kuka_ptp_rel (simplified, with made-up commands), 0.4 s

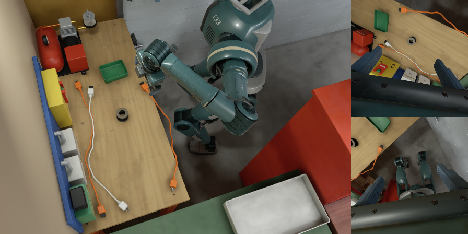R joints 140 19 -99 91 -43 98 -108, 351 -34 1179, 0 0 -100, 0 -100 0, 110. L joints 4 115 23 112 -51 88 -116, 354 334 1121, 17 -20 -96, -54 80 -26, 110. Torso joints 329. Base. Camera 290 951 2099, -5 -44 -90, -99 -9 10

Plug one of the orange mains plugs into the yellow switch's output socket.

L: PTP_REL {A1 12.17, A2 -7.65, A3 -17.61, A4 -2.66, A5 -3.91, A6 -7.80, A7 14.34}
